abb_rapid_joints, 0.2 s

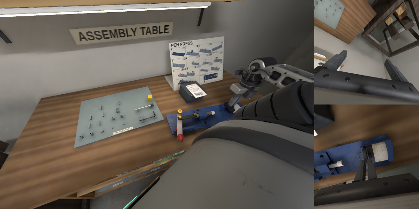R joints 108 129 -110 104 -102 87 3, 147 -594 932, 0 0 -100, -44 -90 0, 8. L joints -11 134 59 79 113 -110 -147, 381 342 1440, 44 16 -88, -19 98 8, 110. Torso joints 467. Base. Head -39 48. Camera 102 -49 1338, 52 -42 -74, -62 -78 0
T_ROB_R: MoveAbsJ [108.4,128.7,-110.5,103.7,-102.4,87.2,3.4], vmax, fine, tool0;
T_ROB_R: g_MoveTo 7.7;
T_ROB_L: MoveAbsJ [-11.5,134.1,59.2,79.2,113.2,-109.6,-146.7], vmax, fine, tool0;
T_ROB_L: g_MoveTo 110.0;
Set_torso [466.9];
Set_base [0.0,0.0,0.0];
Set_head [-38.6,47.9];

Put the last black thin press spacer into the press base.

T_ROB_R: MoveAbsJ [108.4,128.6,-110.9,103.1,-102.4,86.6,2.9], vmax, fine, tool0;
T_ROB_R: g_MoveTo 0.0;
Set_head [-38.5,48.0];
